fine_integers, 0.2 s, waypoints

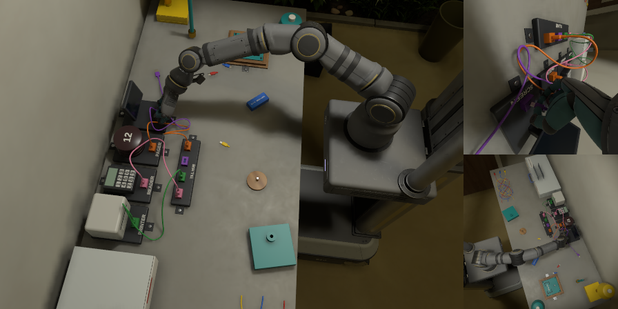R 698 14 41, 64 -13 -75, -4 98 -20, 2, tips 15 29 90, 17 48 92, 5 38 53. Base. Camera 437 622 1047, 2 -44 -90, -99 -12 4
69806,1362,4114,-1311,24357,-2270,179,1480,2855,9023,1658,4786,9172,500,3800,5267,0,0,0

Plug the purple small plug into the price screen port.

69602,1427,4091,-1044,23452,-1589,0,1570,3654,8649,1730,3987,8673,502,3798,5277,2,7,1
